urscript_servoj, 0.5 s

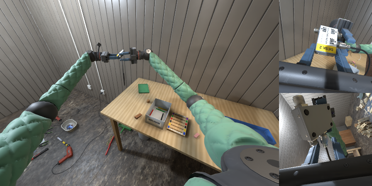R joints 55 39 -31 89 121 -57 39, 915 -193 450, 24 97 -5, -1 -5 -100, 32. L joints 74 6 -50 52 134 -71 109, 978 -179 438, -24 -97 -5, -97 24 0, 50. Torso joints 753. Camera 150 -37 686, 74 -30 -60, -37 -93 0
servoj([0.9567, 0.6757, -0.5468, 1.5551, 2.1189, -0.9981, 0.6729]) # right
rq_move(181) # right
servoj([1.2879, 0.1121, -0.8800, 0.9140, 2.3302, -1.2442, 1.8969]) # left
rq_move(140) # left
set_torso([0.753])

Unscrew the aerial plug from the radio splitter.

servoj([0.8299, 0.5781, -0.4037, 1.5506, 2.2495, -0.9348, 0.5227]) # right
servoj([1.1929, 0.0675, -0.7744, 0.9036, 2.4554, -1.2185, 1.7906]) # left
rq_move(163) # left
set_torso([0.754])
